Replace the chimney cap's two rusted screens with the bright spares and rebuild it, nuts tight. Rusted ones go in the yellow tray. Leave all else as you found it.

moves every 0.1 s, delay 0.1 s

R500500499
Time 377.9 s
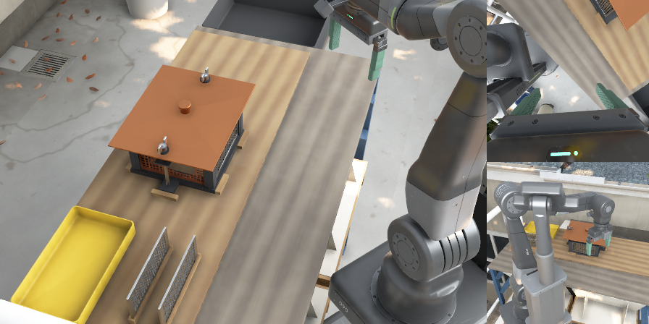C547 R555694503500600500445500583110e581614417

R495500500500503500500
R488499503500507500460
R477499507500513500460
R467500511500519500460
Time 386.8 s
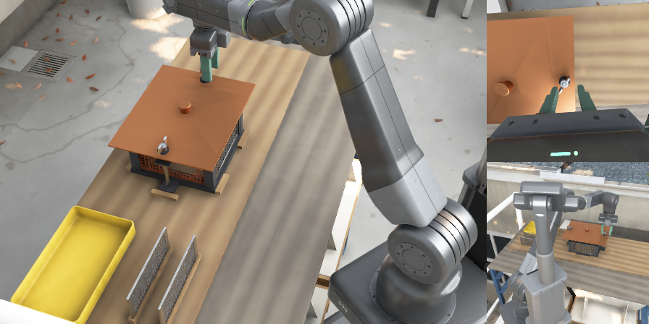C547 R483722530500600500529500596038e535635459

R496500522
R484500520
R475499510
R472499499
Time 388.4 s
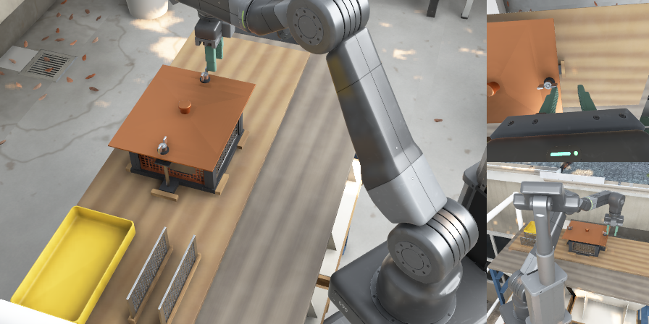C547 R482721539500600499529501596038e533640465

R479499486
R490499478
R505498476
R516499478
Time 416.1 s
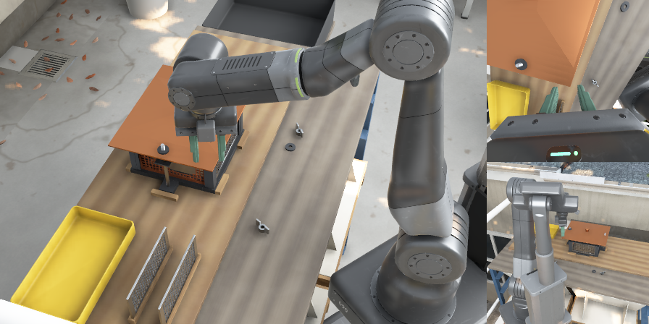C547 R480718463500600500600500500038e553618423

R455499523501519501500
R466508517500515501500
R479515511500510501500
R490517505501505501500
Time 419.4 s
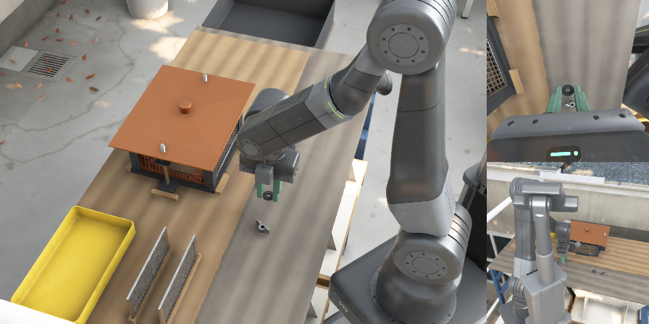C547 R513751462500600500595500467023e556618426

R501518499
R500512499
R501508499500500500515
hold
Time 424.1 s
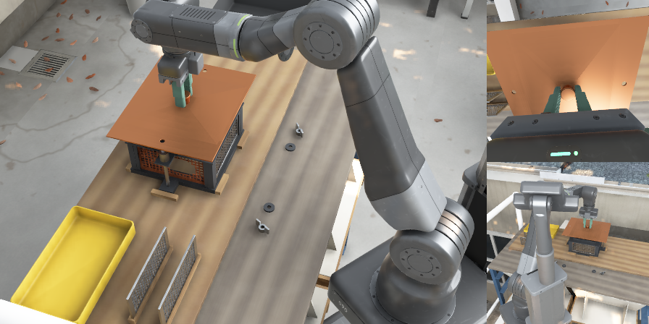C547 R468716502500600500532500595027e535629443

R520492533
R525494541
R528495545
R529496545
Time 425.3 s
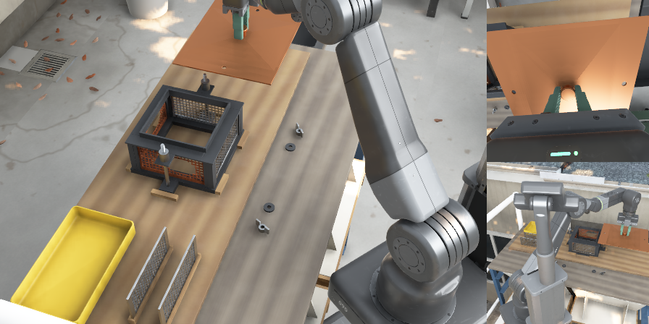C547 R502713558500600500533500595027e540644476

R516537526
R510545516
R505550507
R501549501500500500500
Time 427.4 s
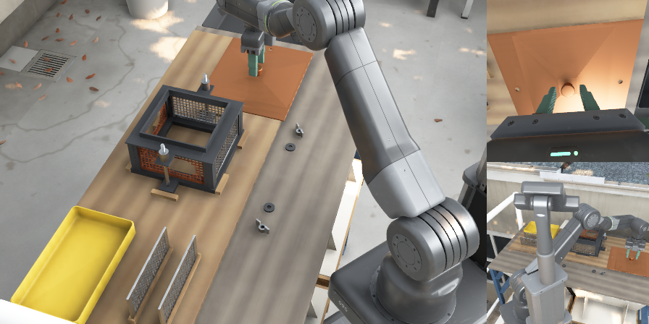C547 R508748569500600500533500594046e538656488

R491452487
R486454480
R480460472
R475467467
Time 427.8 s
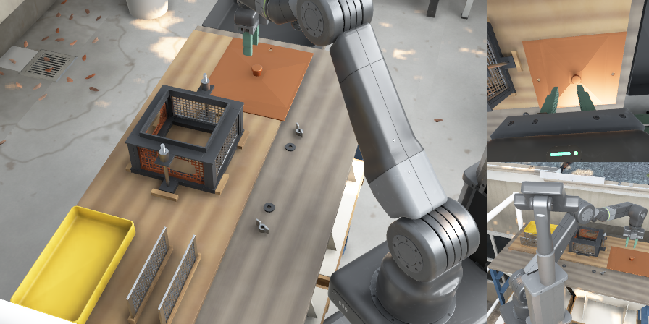C547 R503728563500600500533500594036e539649481

R471476462
R470483459
R469488457
R468492458
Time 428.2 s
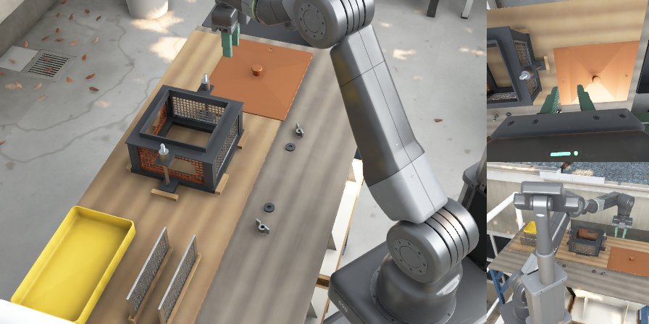C547 R491719546500600500533500594036e537641469

R470498460
R475505465
R484514477
R493522489
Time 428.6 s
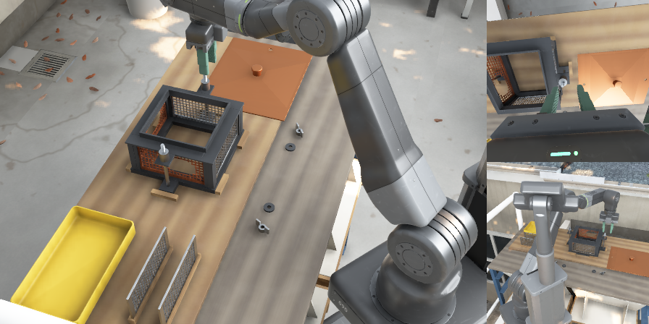C547 R479719531500600500533500594036e533637459

R498525496
R500521499
R501515500
R501510499
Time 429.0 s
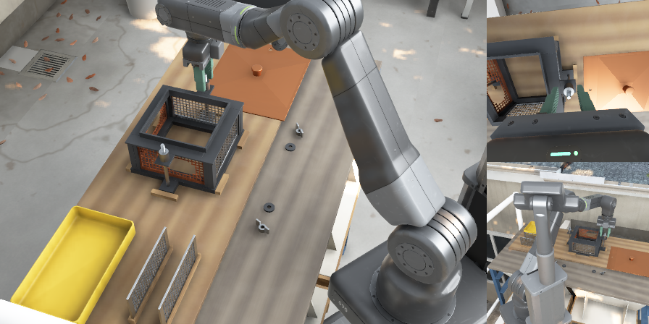C547 R478729529500600500533500594036e531638460

R501505499
hold
hold
R500498499500500500464
hold
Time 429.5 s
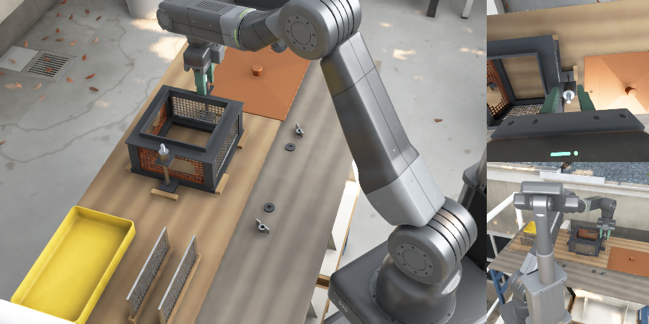C547 R478732529500600500533500594036e530639460

hold
hold
hold
hold
hold
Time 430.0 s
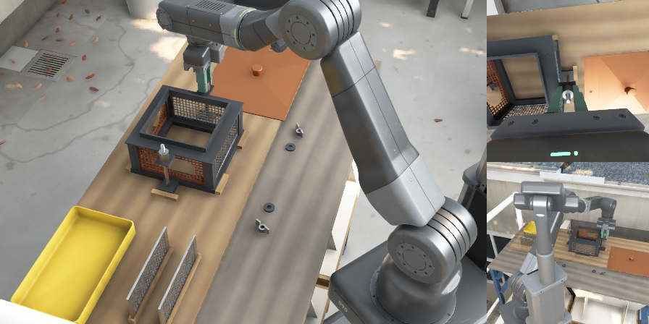C547 R478731529500600500533500594019e530639460

hold
R501491499
R501481499
R501472499
R501470498
R504474496
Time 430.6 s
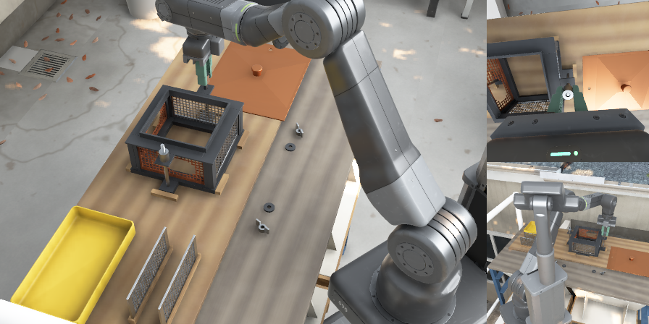C547 R478724529500600500533500594019e532638459

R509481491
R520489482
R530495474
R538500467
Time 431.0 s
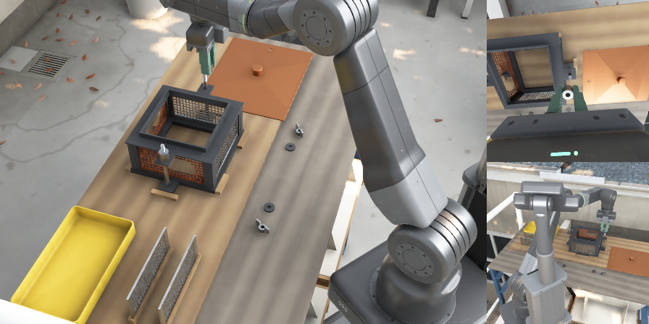C547 R482716526500600500533500594019e537633454

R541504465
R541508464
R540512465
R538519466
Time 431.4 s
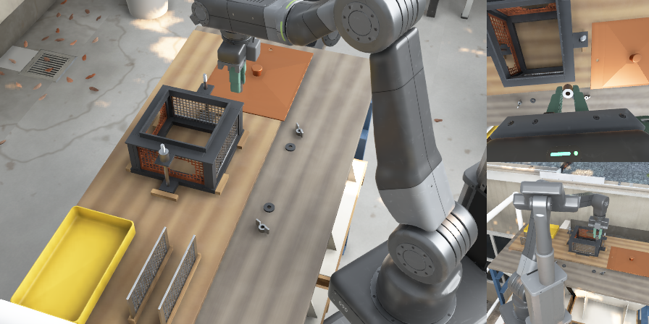C547 R499718511500600500533500594020e550623443

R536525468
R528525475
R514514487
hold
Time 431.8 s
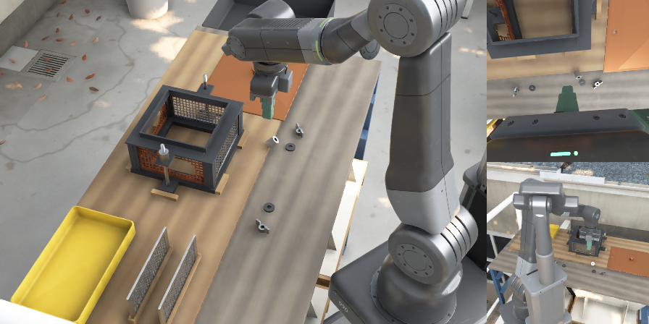C547 R514728498500600500533500594000e559619435

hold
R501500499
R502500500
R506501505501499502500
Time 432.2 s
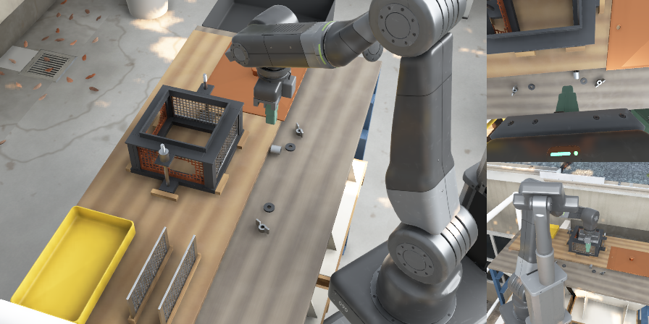C547 R515729497500600500533500594000e559618435

R510507510502499504536
R511521511502498507500
R509535511503497509500
R505541508504497510500
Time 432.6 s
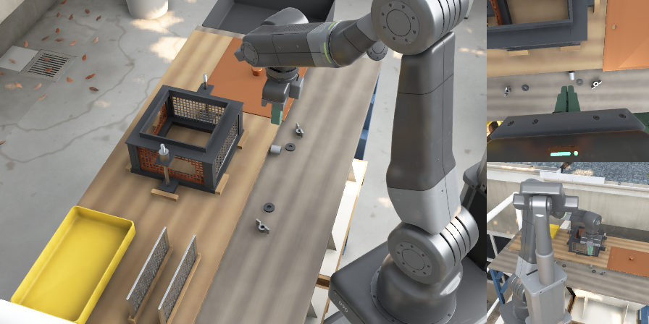C547 R518733501494600502531500595012e560619437

R502541503503497510500
R500534500502498507500
R500526500
R500519499
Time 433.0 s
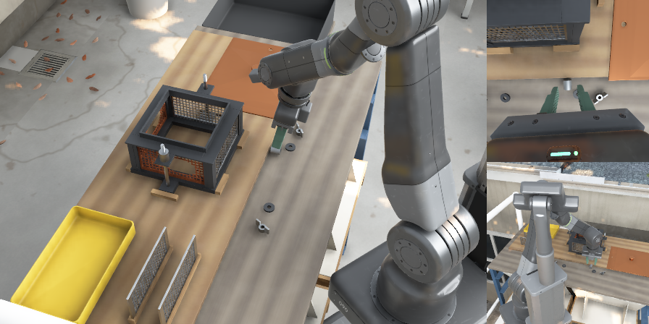C547 R519750504481598505527500596036e556622446

R500514498
R500510498
R500507499
hold
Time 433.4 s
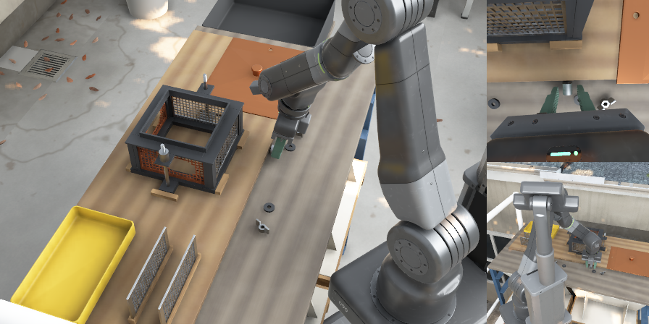C547 R519757504480598505527500596036e552625450

hold
R501499499500500501464
hold
hold
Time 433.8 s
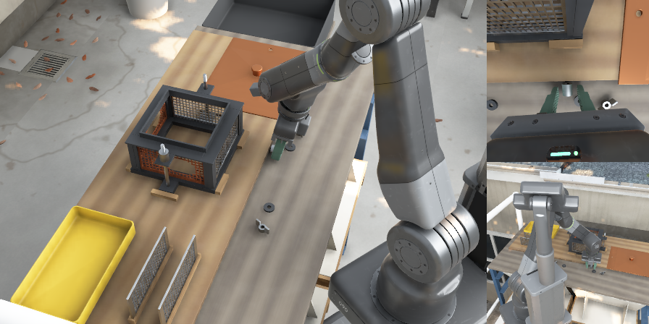C547 R519758504480598505527500596036e552625450

hold
hold
hold
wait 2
R500491499
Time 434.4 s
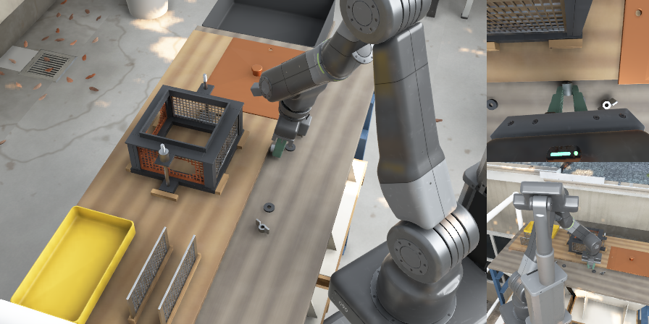C547 R519758504480598505527501596018e552625451

R500482499500501499500
R502477498500504496500
R505478497498509493500
R509484493496515490500
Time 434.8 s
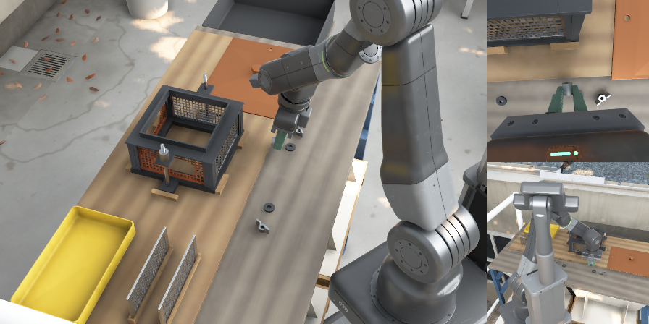C547 R520751503484599506531500595018e555623446

R512490489494519487500
R514495487492521486500
R514498486491522486500
R514499486490522487500
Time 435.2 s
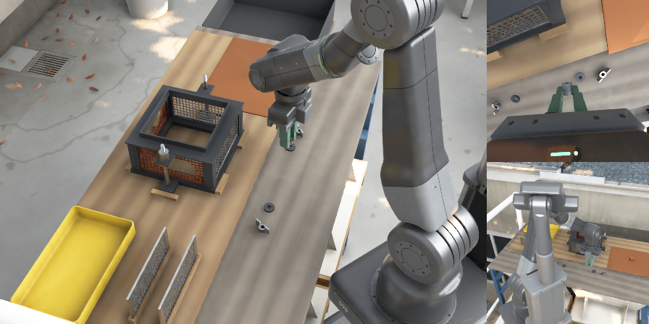C547 R525747499503600497557500582018e555622443

R513499485489521488500
R512499485488521489500
R511499486487521490500
R511499486486521491500
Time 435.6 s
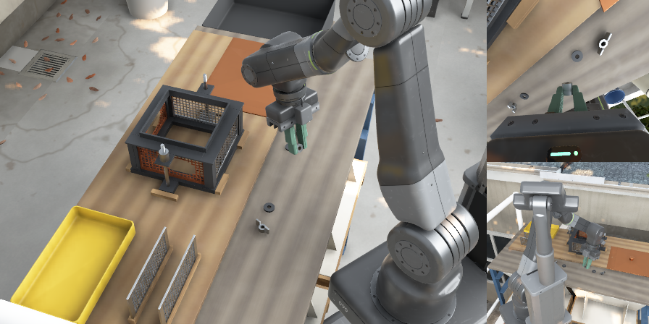C547 R530747493517596477580500560018e551624448

R510499485486521492500
R509499485485522493500
R509499485485522495500
R508500485484521496500
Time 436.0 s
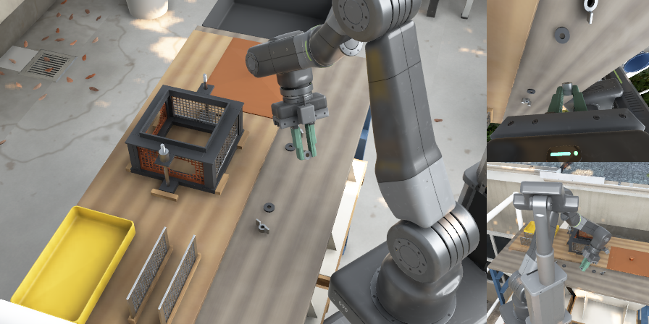C547 R535747487516586452595500531018e550627455

R508500485484521497500
R507501486484521499500
R506501486484521500500
R506503487484522501500
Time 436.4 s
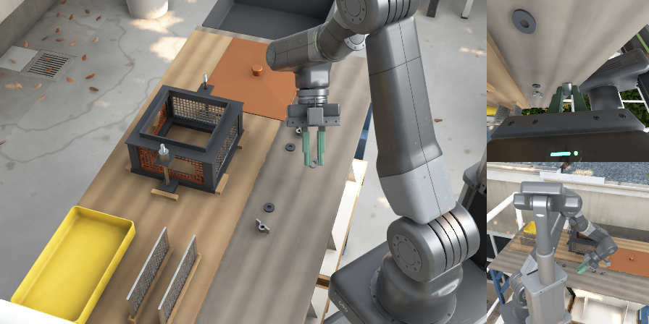C547 R538747481499572430600500499018e552631464

R505506488485521502500
R503508492487517503500
R500510495490513502500
R499512497495507501500
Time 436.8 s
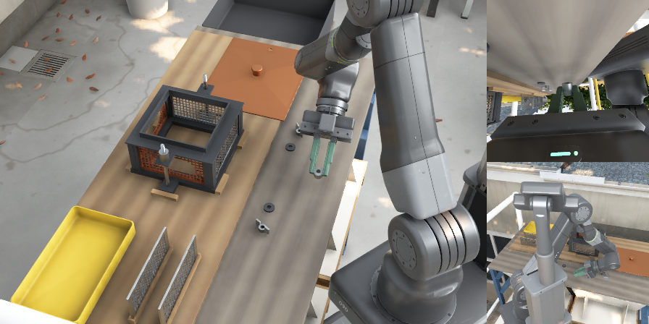C547 R539750477476555420596500471018e557636475

R500512498
R500510499
R500507499501500500516
hold
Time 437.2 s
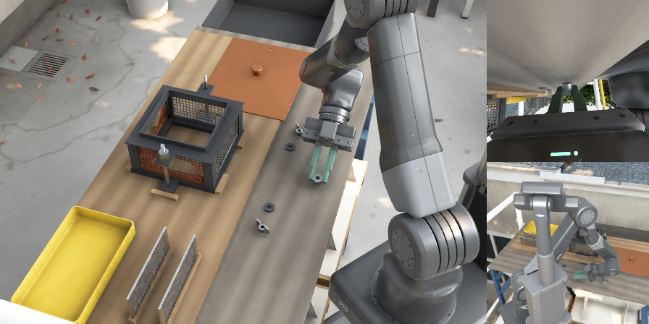C547 R539755477472553420594500467018e557640480

R500501499
hold
hold
hold
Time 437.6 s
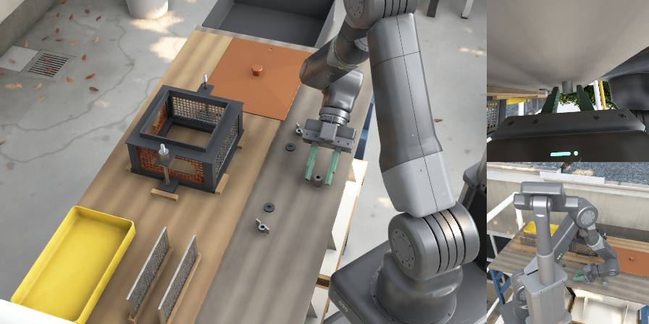C547 R539755477472553420594500467034e557641481

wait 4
R499500499
hold
hold
hold
R501491503
R503482507
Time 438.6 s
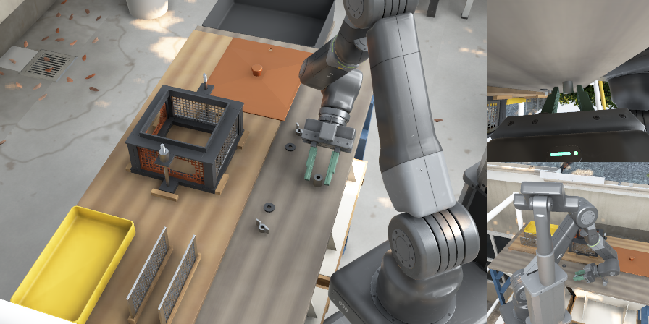C547 R539755477472553420594500467034e557641481

R504475510501499500500
R503471510501497499503
R500467506504492499500
R494463500508487498500
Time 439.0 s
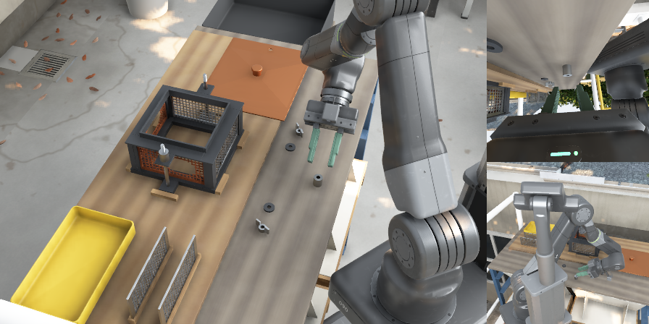C547 R541744482475555420596500470034e560636476

R483461496512482498500
R474462494514478498500
R466468494515476499500
R461475495515476501500
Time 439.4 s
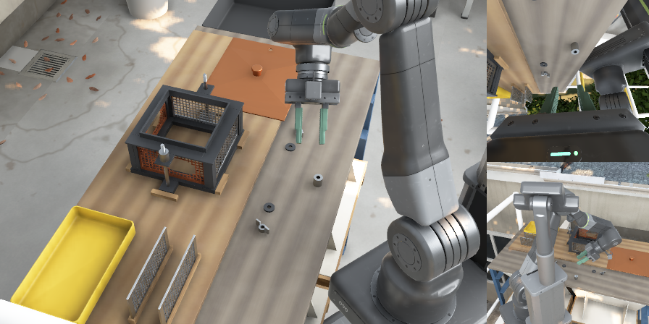C547 R532728481499569428600500499037e557627458

R459482495515477502500
R458486495515477504500
R457490495514476505500
R456492496514476506500
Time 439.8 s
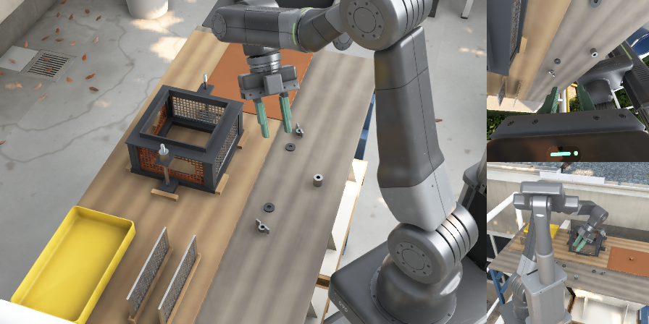C547 R514720479519584449594500534037e551623445

R454494496513477508500
R453495495513477509500
R452496495512477510500
R451497495511476511500
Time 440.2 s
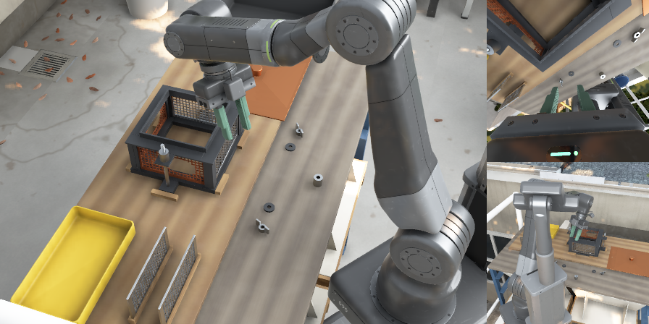C547 R494718477522594474576500565037e545623437

R448499495510476512500
R447500494509477513500
R448502494507479513500
R453505494506482511500
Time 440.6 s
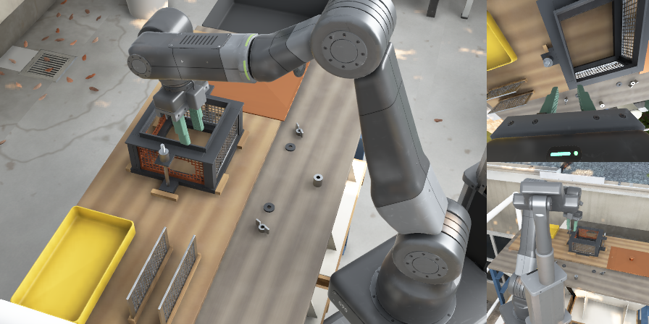C547 R471717475511599494549500587037e538625432

R467514495504487508500
R482521497502492506500
R494524499
R500522500
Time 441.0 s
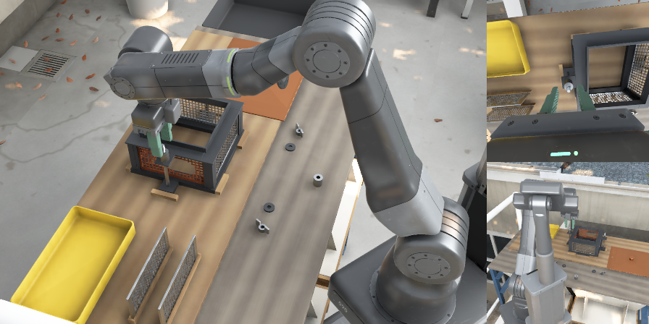C547 R458724473501600500533499595037e532628431

R502517500
R502511500500500500463
R501505500
hold
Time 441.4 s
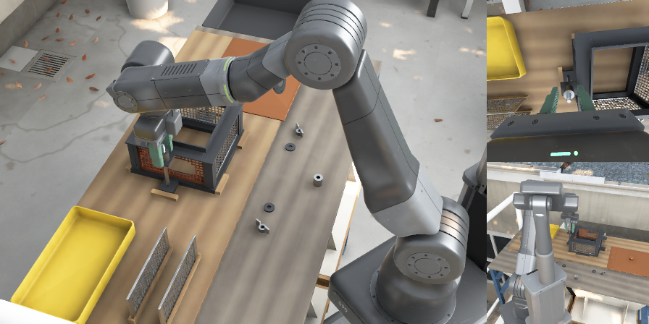C547 R458731474501600500533499595037e529629432

hold
hold
hold
hold
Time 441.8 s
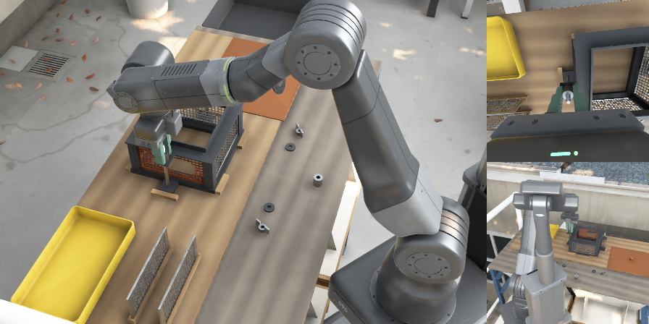C547 R458731474501600500533499594019e529630432

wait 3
R502499499
hold
hold
R502499499
hold
R502497499
R502489499
R502480499
R502473499
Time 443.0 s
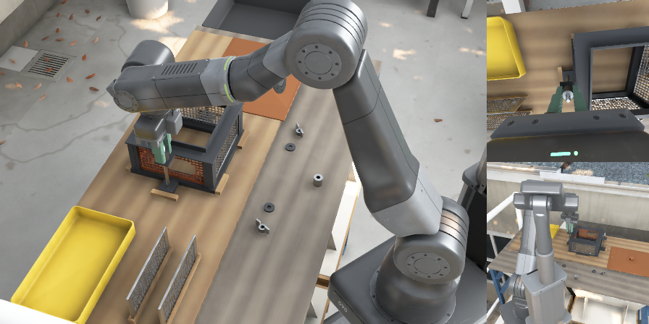C547 R458730474501600500533499594019e530629432

R502470499
R506473499
R513481500
R527490501
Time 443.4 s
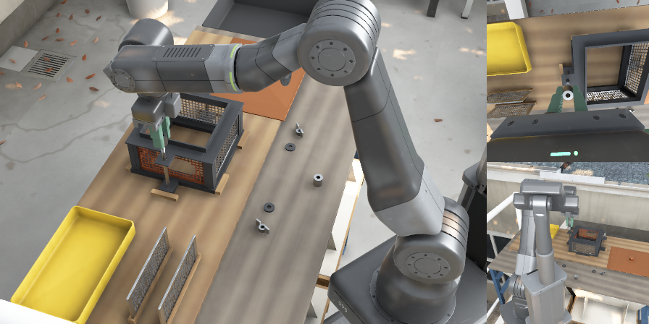C547 R459718473501600500533499594019e534626430

R540496502
R550499502
R554503502
R554508502500500500500
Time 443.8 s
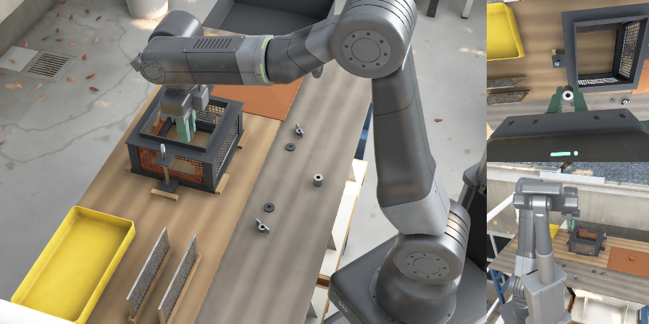C547 R475716474500600500533500595019e547621428

R553513502
R552518502
R549524502
R543531501
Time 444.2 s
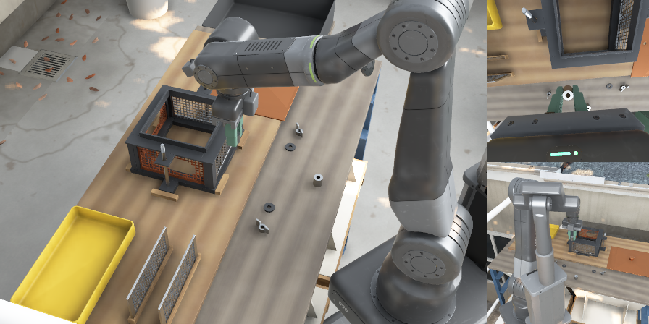C547 R498722476500600500533500595019e560617425

R537538501
R529544501
R522547500
R513543499
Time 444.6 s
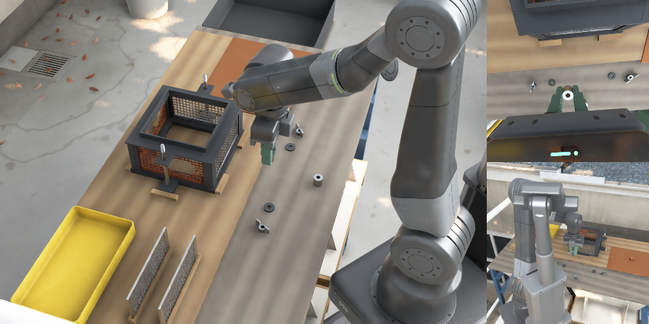C547 R514738476500600500533500595019e561617427

R507536499
R503526499
R502519499
R501512499
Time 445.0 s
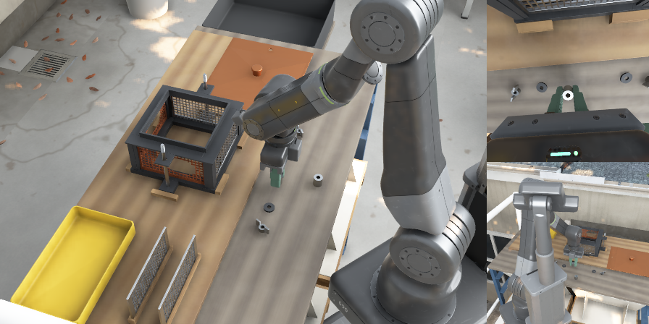C547 R518754476500600500533500594019e552620434

R500508500500500500517
hold
hold
hold
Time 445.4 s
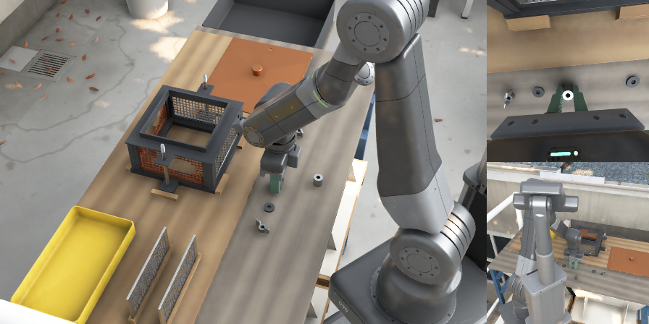C547 R518758477500600500533500594019e548622436

hold
hold
hold
R501500499
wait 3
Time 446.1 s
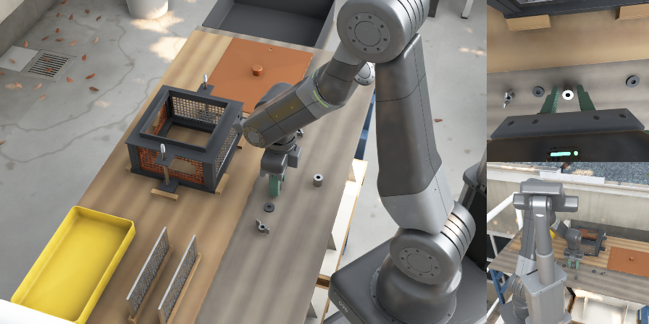C547 R518758477500600500533500594036e548622436

R500491499
R500481499500498500500
R499472499500490500500
R498466501500482500488
R496465503500477500500
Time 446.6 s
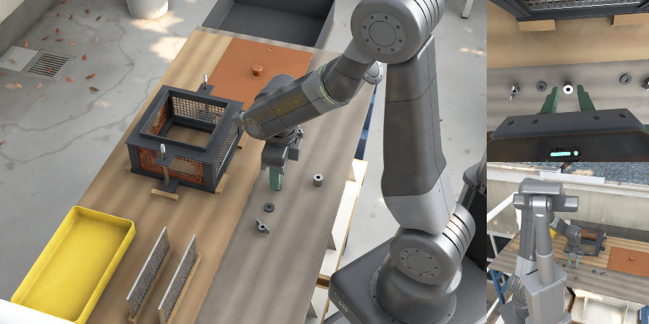C547 R518751476500600500527500596036e554619433

R493466504500474500500
R490469505500473500500
R487472507500473500500
R484476509500473500500
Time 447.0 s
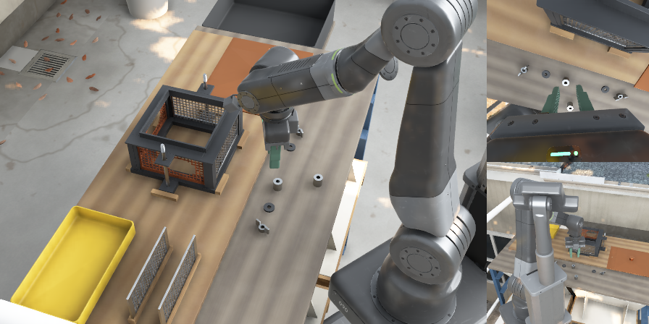C547 R515737478500600500489500599024e562617427

R481479510500473500500
R479483511500473500500
R477485513500474500500
R475489514500474501500
